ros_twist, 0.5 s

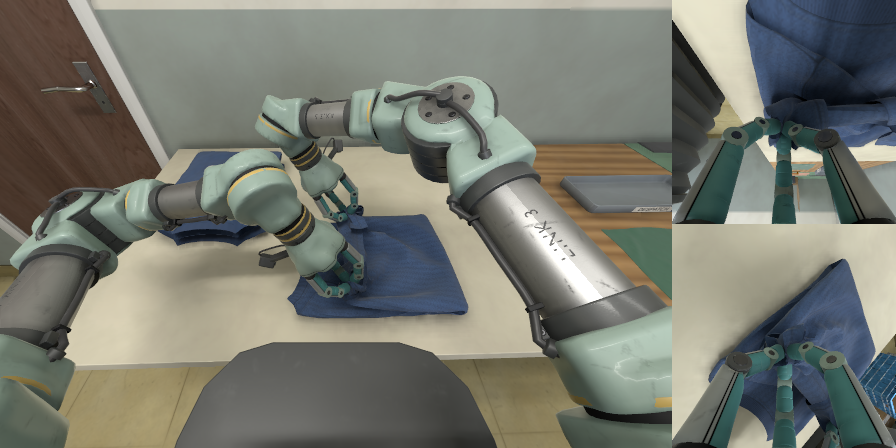R 551 -20 884, 0 -48 -88, -87 -44 24, 4, tips 0 -7 146, 9 7 146, -10 7 146. L 366 -19 883, 0 -49 -87, 87 43 -24, 3, tips 0 5 147, 10 -6 147, -10 -6 147. Base. Head 0 45. Camera 108 1 1286, 70 0 -71, 0 -100 0

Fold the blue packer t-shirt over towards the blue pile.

right_twist: {linear: {x: 0.000, y: 0.047, z: -0.050}, angular: {x: -0.07, y: 0.00, z: 0.00}}
right_gripper: {position: 0.027}
right_thumb: {thumb_x: 0.000, thumb_y: 0.000, thumb_z: 0.000}
right_index: {index_x: 0.000, index_y: 0.000, index_z: 0.000}
right_middle: {middle_x: 0.000, middle_y: 0.000, middle_z: 0.000}
left_twist: {linear: {x: 0.000, y: 0.047, z: -0.049}, angular: {x: -0.07, y: 0.00, z: 0.00}}
left_gripper: {position: 0.030}
left_thumb: {thumb_x: 0.000, thumb_y: 0.000, thumb_z: 0.000}
left_index: {index_x: 0.000, index_y: 0.000, index_z: 0.000}
left_middle: {middle_x: 0.000, middle_y: 0.000, middle_z: 0.000}
cmd_vel: {linear: {x: 0.000, y: 0.000}, angular: {z: 0.000}}
head: {pan: 0.00, tilt: 0.00}
